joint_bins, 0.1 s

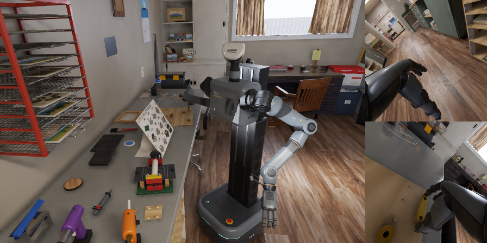R joints -43 18 67 90 11 -75 68, -169 -752 788, -2 -2 -100, -73 -69 3, 50, tips 16 2 124, 28 92 126, 6 44 66, -13 41 58. L joints -52 37 -10 116 -21 -43 84, 240 435 634, 0 0 -100, -71 -70 0, 96, tips 17 13 122, 29 -106 123, 6 -107 125, -18 -107 121. Torso joints 605. Base. Camera 1055 927 1568, -51 -76 -41, -82 57 -4

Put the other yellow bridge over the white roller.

123 130 128 133 133 123 129 93 128 128 128 128 128 128 128 128 128 128 128 128 128 128 128 129 128 128 128 255 128 128 128 128 128 128 128 128 128 128 128 128 127 128 128 128
